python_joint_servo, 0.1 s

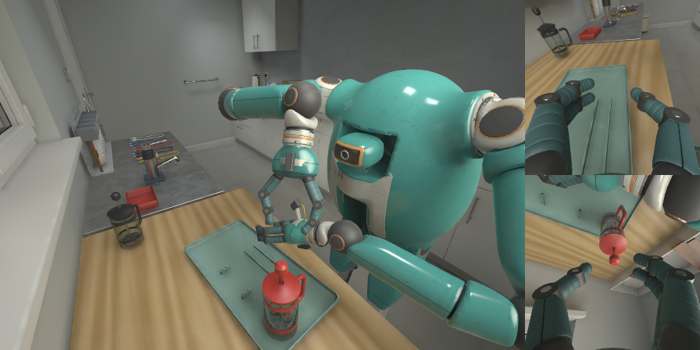R joints 95 33 -63 112 -108 85 151, 417 76 248, 33 27 -91, -60 80 2, 58, tips 0 -38 146, 12 37 146, -12 37 147. L joints 43 41 -62 119 -143 26 -92, 364 -86 96, 28 -88 -38, -95 -22 -20, 51, tips 0 35 146, 12 -33 147, -12 -33 146. Torso joints 477. Base. Camera 645 387 546, -44 -78 -45, -86 50 -4
right.servo_j([1.664, 0.574, -1.103, 1.950, -1.883, 1.488, 2.634])
right.gripper.move(0.058)
right.move_thumb(0.000, -0.038, 0.146)
right.move_index(0.012, 0.037, 0.146)
right.move_middle(-0.012, 0.037, 0.147)
left.servo_j([0.744, 0.714, -1.076, 2.083, -2.495, 0.460, -1.602])
left.gripper.move(0.051)
left.move_thumb(0.000, 0.035, 0.146)
left.move_index(0.012, -0.033, 0.147)
left.move_middle(-0.012, -0.033, 0.146)
torso.move(0.477)
base.move(0.000, 0.000, 0.000)

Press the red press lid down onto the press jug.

right.gripper.move(0.059)
right.move_thumb(0.000, -0.039, 0.146)
right.move_index(0.012, 0.038, 0.147)
left.servo_j([0.680, 0.699, -1.039, 2.183, -2.566, 0.552, -1.571])
left.gripper.move(0.055)
left.move_thumb(0.000, 0.036, 0.146)
left.move_index(0.012, -0.035, 0.147)
left.move_middle(-0.012, -0.035, 0.146)
